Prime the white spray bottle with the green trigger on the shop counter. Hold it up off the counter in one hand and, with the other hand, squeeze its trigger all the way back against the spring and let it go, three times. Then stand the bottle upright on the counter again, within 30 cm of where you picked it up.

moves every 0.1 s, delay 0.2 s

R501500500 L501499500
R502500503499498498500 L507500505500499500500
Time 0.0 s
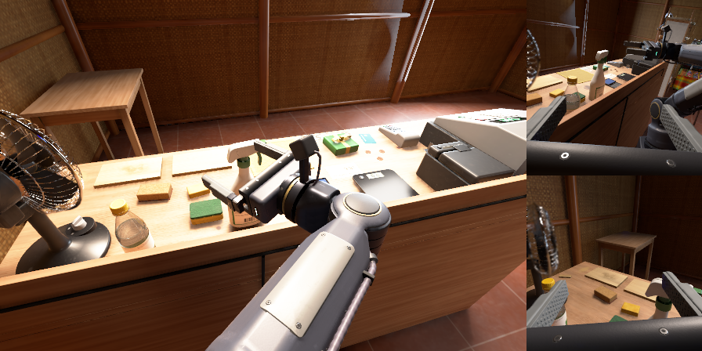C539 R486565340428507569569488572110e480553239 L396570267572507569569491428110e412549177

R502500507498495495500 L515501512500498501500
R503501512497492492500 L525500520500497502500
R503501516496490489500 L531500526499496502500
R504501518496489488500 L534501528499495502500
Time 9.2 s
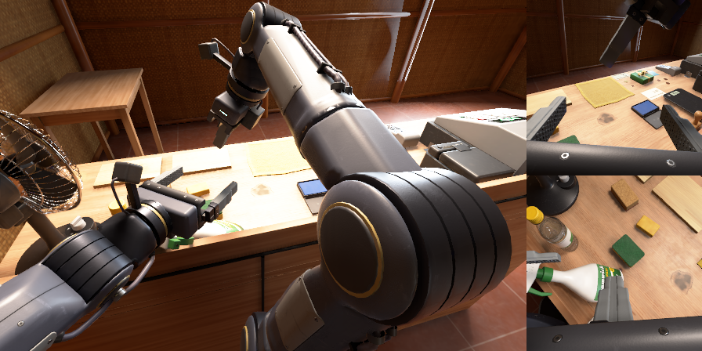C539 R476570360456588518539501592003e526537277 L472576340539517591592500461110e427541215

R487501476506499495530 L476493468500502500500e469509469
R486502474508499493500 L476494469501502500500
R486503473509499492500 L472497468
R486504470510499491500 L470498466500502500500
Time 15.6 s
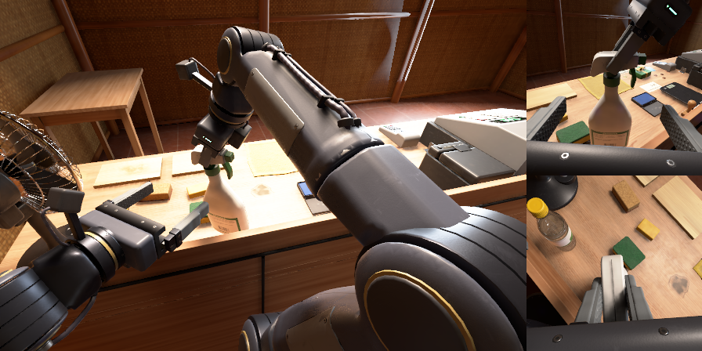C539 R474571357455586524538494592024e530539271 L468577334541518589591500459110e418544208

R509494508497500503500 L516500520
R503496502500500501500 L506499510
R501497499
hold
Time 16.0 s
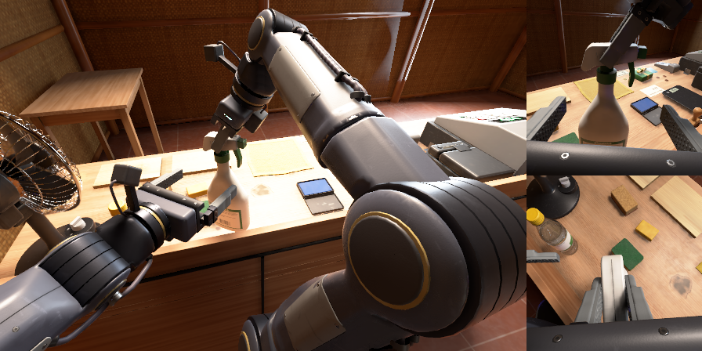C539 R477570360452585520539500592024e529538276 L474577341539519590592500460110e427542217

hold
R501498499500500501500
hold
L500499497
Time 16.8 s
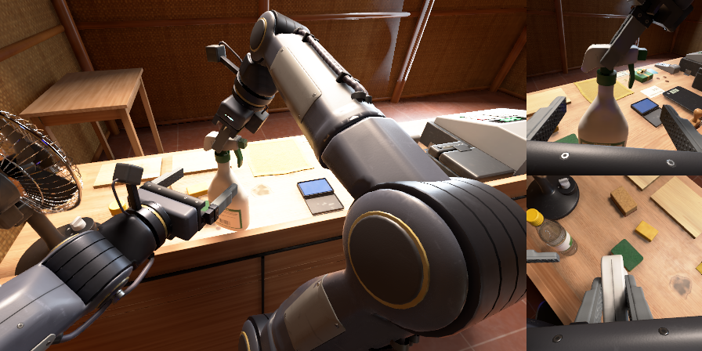C539 R477570361451585521539500592024e529538276 L473577341539518590592500460110e427542217

L505501511500499499486
L511503525501499499500
L515505535501499500500
L516506538
L514505534
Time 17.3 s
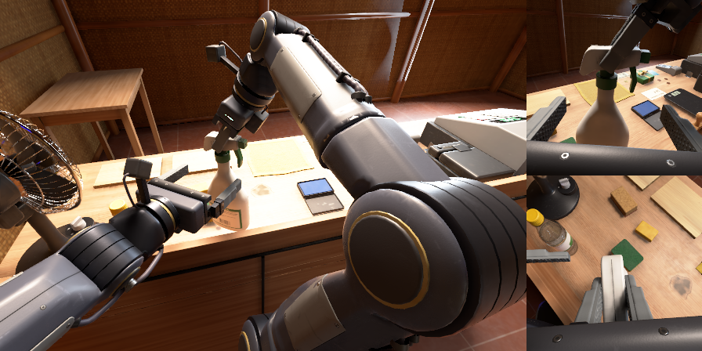C539 R477570361451585521539500592024e529538276 L477578350539517591592500461100e432543226

L511504526501499500483
L508502516
L506500509
hold
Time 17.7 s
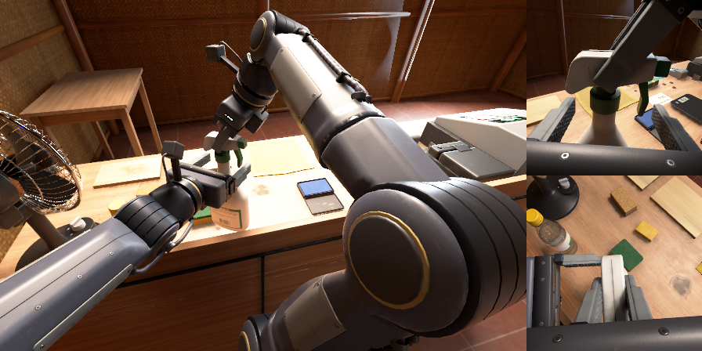C539 R477570360451585521539500592024e529538275 L482581362538517591592500462079e437548238

hold
L500499498500500500460
L500499499500500500460
L499499499500500500470
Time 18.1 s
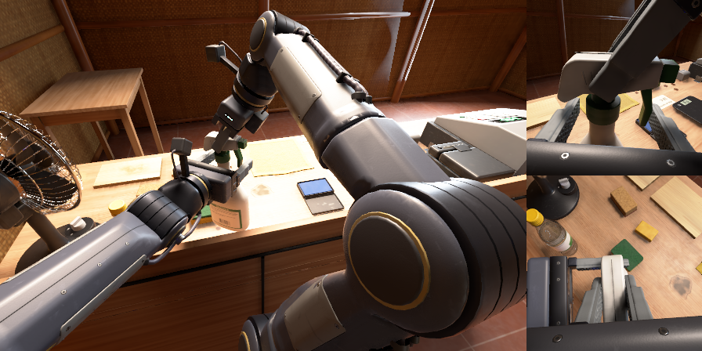C539 R477570361451585521539500592024e529538275 L483581364538517591592500462065e437548239

hold
L502498498
hold
hold
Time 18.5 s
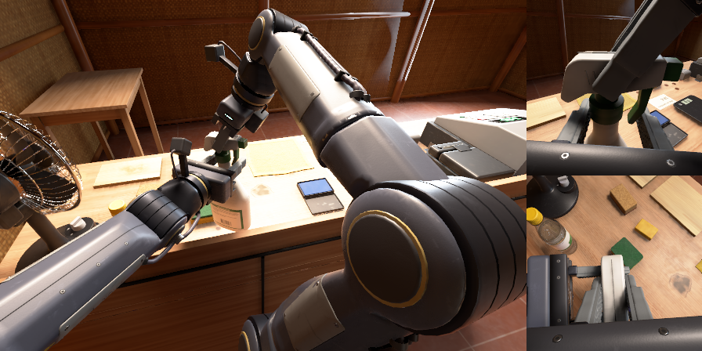C539 R478570360452586520539500592024e529538276 L482581364537517591592501462050e437548239

hold
L502499497500501499529
hold
hold
hold
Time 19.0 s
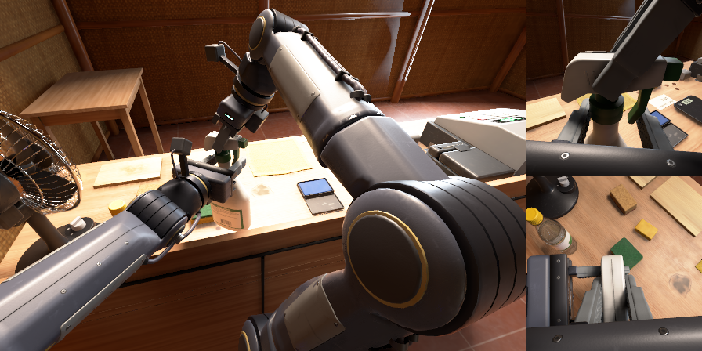C539 R478570360453586520539500592024e529538276 L482581364538517591592501462050e437548239

L499499499
hold
hold
hold
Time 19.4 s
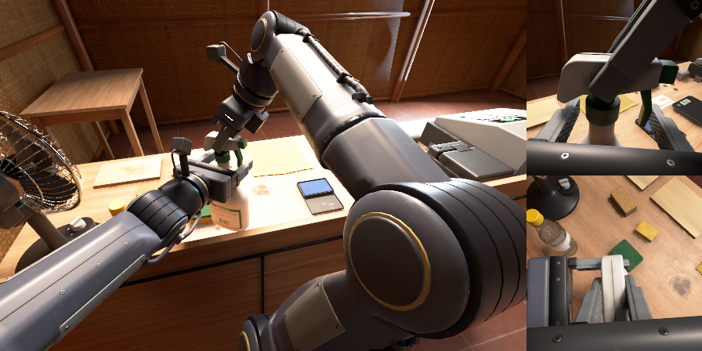C539 R477570360451585520539500592024e529538276 L483581364538517591592500461079e436549239

hold
L500499498500500500460
L500499498500500500460
L500499498500500500460
hold
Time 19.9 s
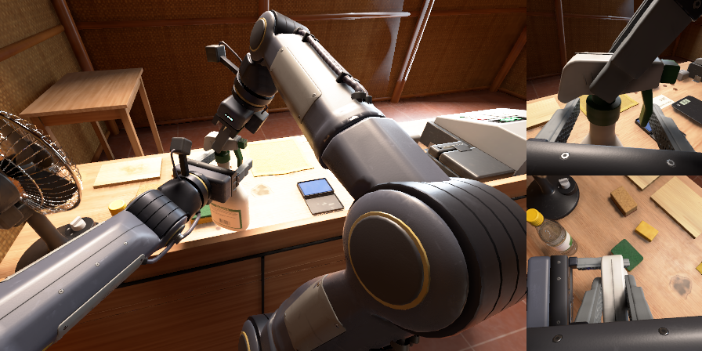C539 R477570361451585521539500592024e529538275 L483581364538517591592500461079e436549239

hold
L500499499500499500469
L501498498
hold
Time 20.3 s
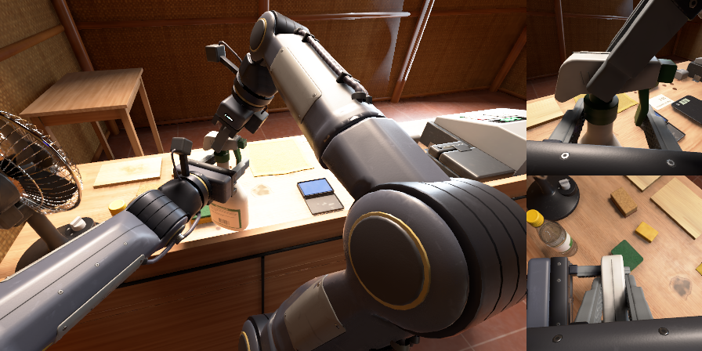C539 R478570360452586520539500592024e529538276 L482581364538517591592501461051e437549239

hold
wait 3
L502498498500500499529
hold
hold
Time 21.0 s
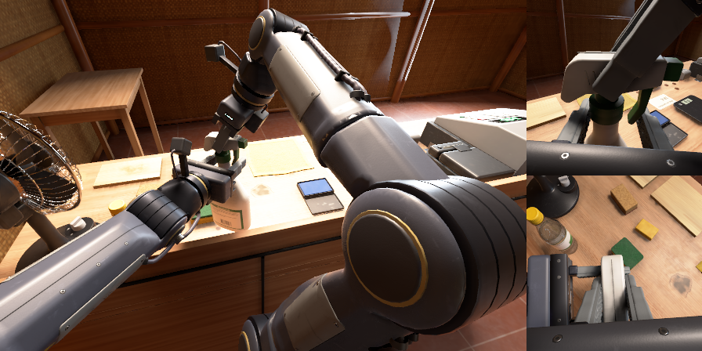C539 R478570360452586520539500592024e529538276 L482581364537517591592501462050e437548239

hold
L500500498
hold
L501500498500500500460
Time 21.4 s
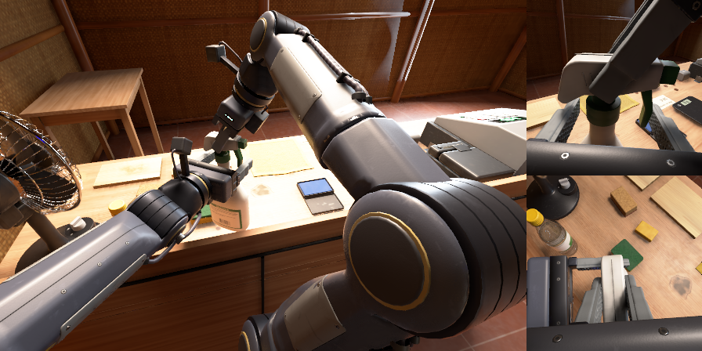C539 R477570360452585521539500592024e529538276 L483581364538517591592500462079e437548239

L501499498500500500460
L501499498500500500460
hold
L500499498500500500461
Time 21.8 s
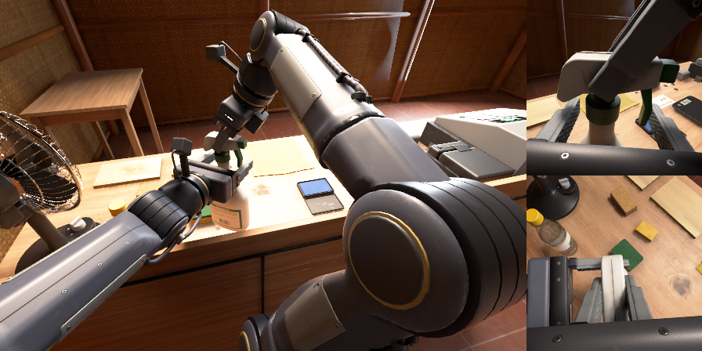C539 R477570361451585521539500592024e529538275 L483581364538517591592500462075e437548239

hold
hold
hold
hold
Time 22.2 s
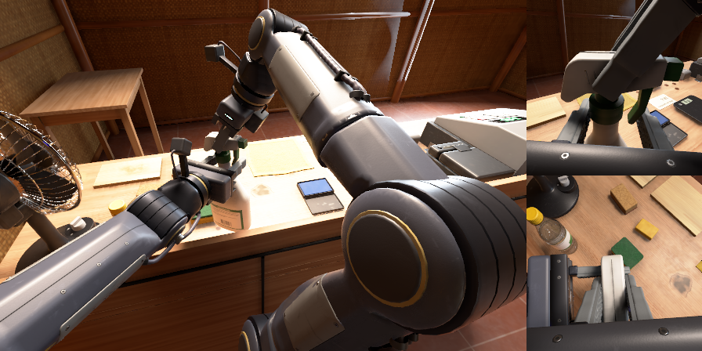C539 R478570360453586520539500592024e529538276 L482581364537517591593501462050e437548239

hold
L502498498500501499529
hold
hold
L499499498
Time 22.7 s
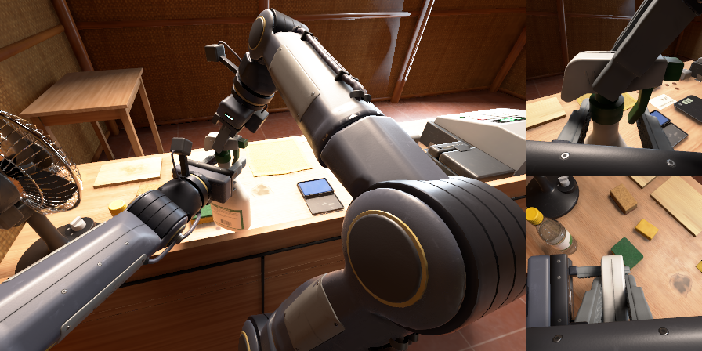C539 R477570361452585521539500592024e529538276 L483581364538517591592501461060e437548239

hold
hold
L497498491500500500518
L492495478
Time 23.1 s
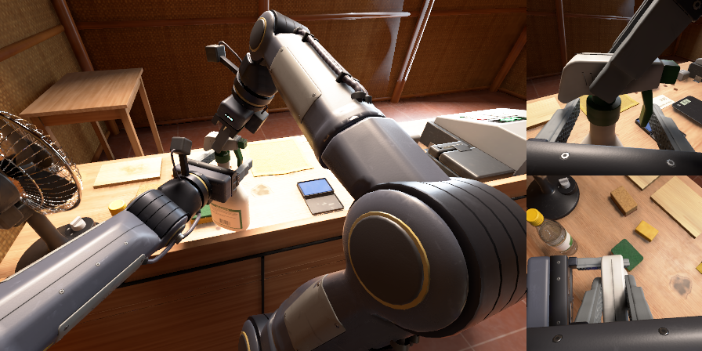C539 R477570361451585521539500592024e529538276 L483581364538517591592500461079e436549239

R501503497 L487493466
R500514497 L485492460
R500519498 L484492458
R501516499 L484492458e484492461
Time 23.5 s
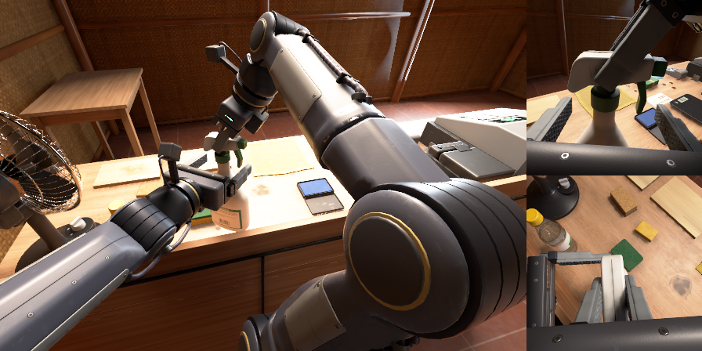C539 R477572360451585521539499592024e529538275 L478579354538517591592500462097e434543227

R502511499 L486493463e484495465
R501509498 L489494469e488497471
R501507498 L494496481
R501507498 L497498491
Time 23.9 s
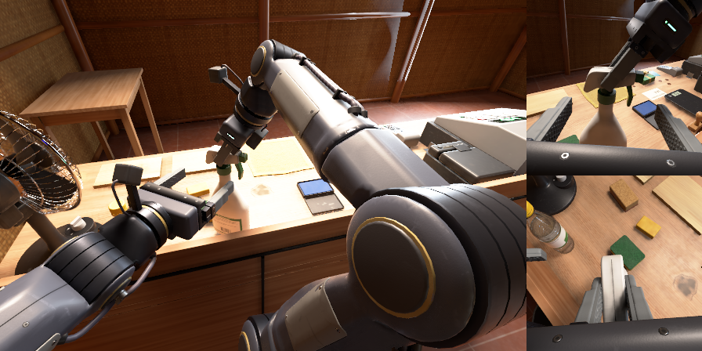C539 R477580361451585521539500592024e530538274 L472576338538517591592500462097e429540212

R501506498
R501504498
R501501498
L501499498
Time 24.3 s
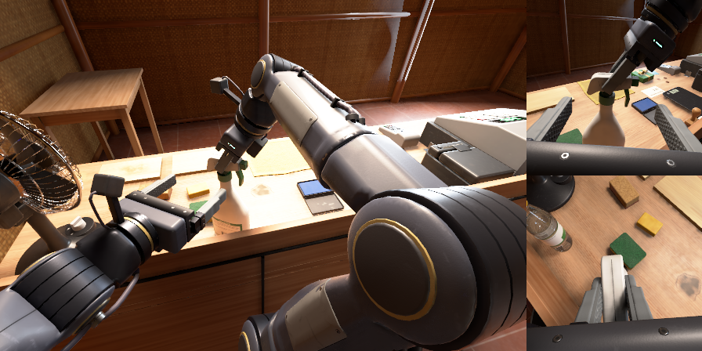C539 R477584361451585521539500592024e530538274 L470575335538517591592500462097e428540210

hold
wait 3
R500497498
R500497497
hold
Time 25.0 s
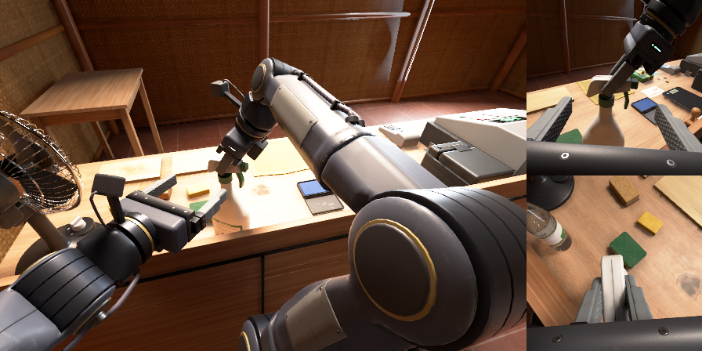C539 R477585361451585521539500592024e530538274 L471575335538517591592500462097e428540210

R500497497
hold
hold
R500499498500500500526
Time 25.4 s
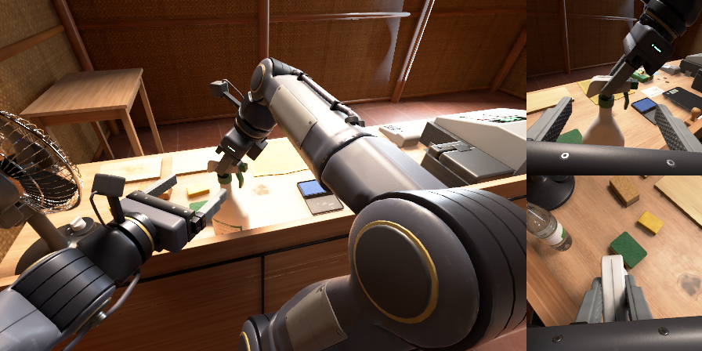C539 R477585360451585521539500592024e530538274 L471575335538517591592500462097e428540210

hold
hold
hold
hold
hold
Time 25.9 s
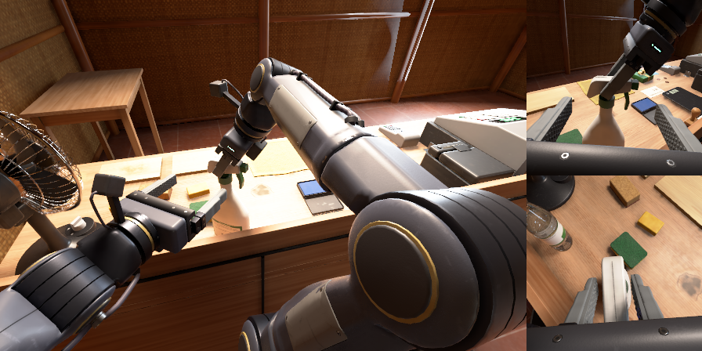C539 R477585360451585521539500592050e530538274 L471575335538517591592500462097e428540210

R501499499500500500540
R505492497500500500540
R509482495500500500540
R515471492500500500532
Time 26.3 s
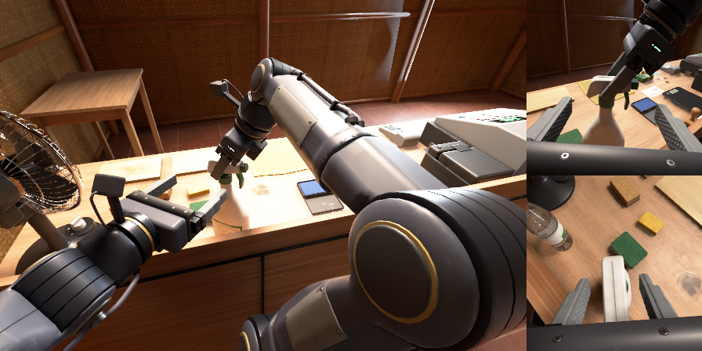C539 R477584360451585520539500592071e530538273 L471575335538517591592500461097e428540210

R519461491
R520458490
R519457490
R515464492
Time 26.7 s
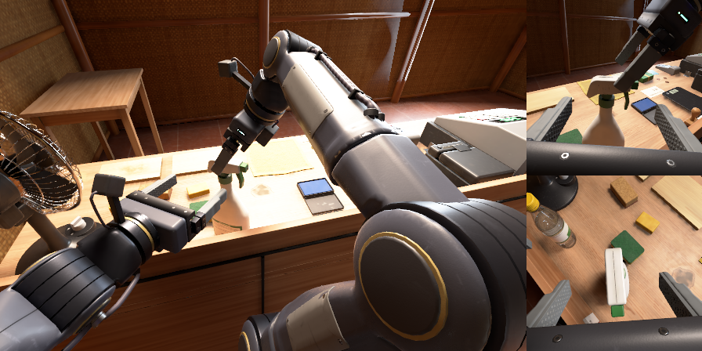C539 R484571357451585521539500592110e530539271 L471575335538517591592500461097e428540210

R511473494
R506485497
R502494498
hold
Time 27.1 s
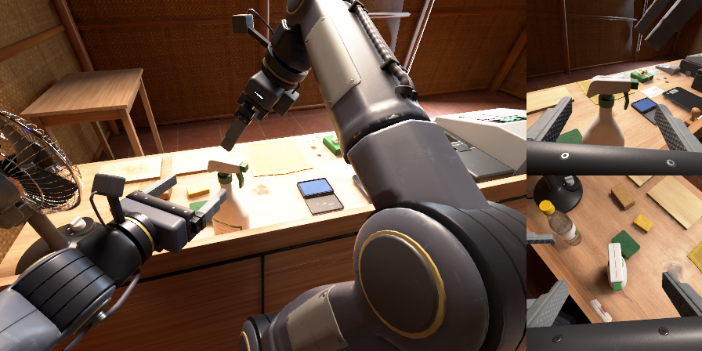C539 R490556355451585521539500592110e530539272 L471575335538517591592500461097e428540210

hold
hold
hold
hold
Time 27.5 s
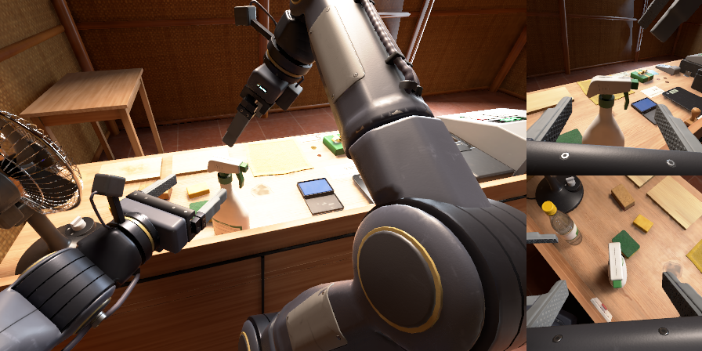C539 R490556355451585520539500592110e530539272 L471575335538517591592500461097e428540210

hold
hold
hold
hold
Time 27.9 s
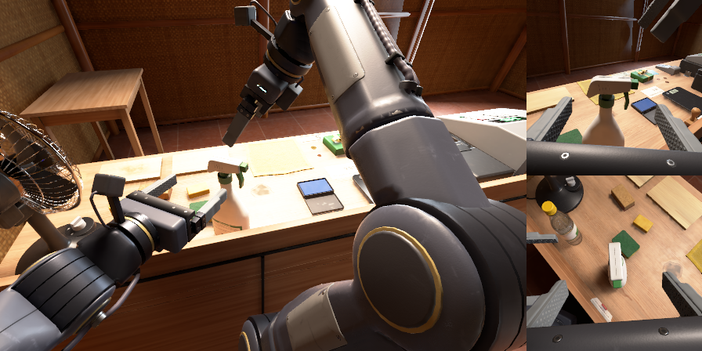C539 R490556355451585520539500592110e530539272 L471575335538517591592500461097e428540210

done
